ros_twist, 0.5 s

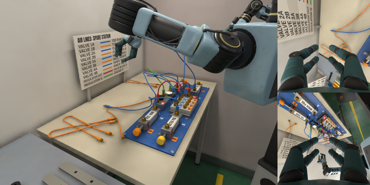R 395 -231 364, 11 64 -76, -98 17 0, 26, tips 18 -21 131, 19 21 131, -19 21 131, -19 -21 131. L 540 343 316, 41 44 -80, -63 -50 -59, 26, tips 18 21 131, 19 -21 131, -19 -21 131, -19 21 131. Base. Camera -260 659 495, 82 -41 -40, -46 -89 -2

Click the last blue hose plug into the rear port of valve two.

right_twist: {linear: {x: 0.000, y: 0.000, z: 0.000}, angular: {x: 0.00, y: 0.00, z: 0.00}}
right_gripper: {position: 0.026}
right_thumb: {thumb_x: 0.000, thumb_y: 0.000, thumb_z: 0.000}
right_index: {index_x: 0.000, index_y: 0.000, index_z: 0.000}
right_middle: {middle_x: 0.000, middle_y: 0.000, middle_z: 0.000}
right_ring: {ring_x: 0.000, ring_y: 0.000, ring_z: 0.000}
left_twist: {linear: {x: 0.120, y: 0.103, z: -0.102}, angular: {x: 0.70, y: 0.37, z: -1.00}}
left_gripper: {position: 0.026}
left_thumb: {thumb_x: 0.000, thumb_y: 0.000, thumb_z: 0.000}
left_index: {index_x: 0.000, index_y: 0.000, index_z: 0.000}
left_middle: {middle_x: 0.000, middle_y: 0.000, middle_z: 0.000}
left_ring: {ring_x: 0.000, ring_y: 0.000, ring_z: 0.000}
cmd_vel: {linear: {x: 0.000, y: 0.000}, angular: {z: 0.000}}
